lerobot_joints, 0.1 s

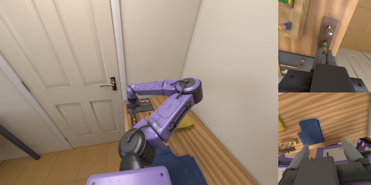R joints 148 2 83 62 88 145 -170, 355 46 496, 0 0 -100, 0 -100 0, 94. L joints 118 23 -91 121 96 -81 160, 69 608 111, 0 0 -100, -99 -13 0, 14. Torso joints 699. Base. Head 84 33. Camera 59 89 635, 9 83 -55, 99 -10 0
{"right_j1.pos": 148.3, "right_j2.pos": 2.1, "right_j3.pos": 83.1, "right_j4.pos": 62.3, "right_j5.pos": 87.7, "right_j6.pos": 145.3, "right_j7.pos": -170.2, "right_grip.pos": 100, "left_j1.pos": 117.6, "left_j2.pos": 23.1, "left_j3.pos": -91.0, "left_j4.pos": 121.0, "left_j5.pos": 96.1, "left_j6.pos": -81.4, "left_j7.pos": 159.8, "left_grip.pos": 15, "t1.pos": 699.0, "forward.pos": 0.0, "left.pos": 0.0, "turn_left.pos": 0.0, "pan.pos": 84.0, "tilt.pos": 33.1}

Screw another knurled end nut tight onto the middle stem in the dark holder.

{"right_j1.pos": 148.3, "right_j2.pos": 2.1, "right_j3.pos": 83.1, "right_j4.pos": 62.3, "right_j5.pos": 87.7, "right_j6.pos": 145.3, "right_j7.pos": -170.1, "right_grip.pos": 100, "left_j1.pos": 117.7, "left_j2.pos": 23.3, "left_j3.pos": -90.9, "left_j4.pos": 120.9, "left_j5.pos": 96.0, "left_j6.pos": -81.3, "left_j7.pos": 152.8, "left_grip.pos": 8, "t1.pos": 699.1, "forward.pos": 0.0, "left.pos": 0.0, "turn_left.pos": 0.0, "pan.pos": 84.0, "tilt.pos": 33.0}
